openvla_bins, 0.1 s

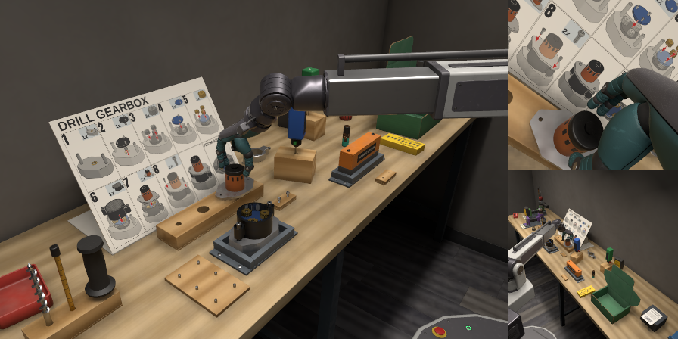R -48 -7 1004, 1 88 48, -76 -30 58, 59, tips 15 10 122, 23 84 123, 6 84 123, -9 31 78, -19 32 70. Base. Camera 575, -1 -88 -48

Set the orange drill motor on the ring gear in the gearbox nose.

128 130 129 128 128 128 135 128 128 128 128 128 128 128 128 128 128 128 128 128 128 128 128 128 128
